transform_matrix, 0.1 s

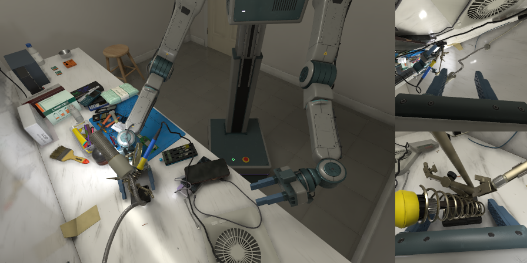R 674 -496 19, 84 30 -45, 32 -95 -5, 98. L 740 -90 148, 17 -95 -27, 94 7 35, 51. Camera 1000 -242 715, -67 -4 -74, -2 100 -4
right matrix: 0.443 0.316 0.839 0.674 0.105 -0.948 0.301 -0.496 0.890 -0.045 -0.453 0.019; gripper: 0.098
left matrix: 0.308 0.936 0.171 0.740 0.311 0.071 -0.948 -0.090 -0.899 0.345 -0.269 0.148; gripper: 0.051

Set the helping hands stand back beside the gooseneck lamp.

right matrix: 0.435 0.316 0.843 0.652 0.131 -0.949 0.288 -0.504 0.891 -0.015 -0.454 0.031
left matrix: 0.310 0.935 0.171 0.740 0.309 0.071 -0.948 -0.090 -0.899 0.347 -0.267 0.148
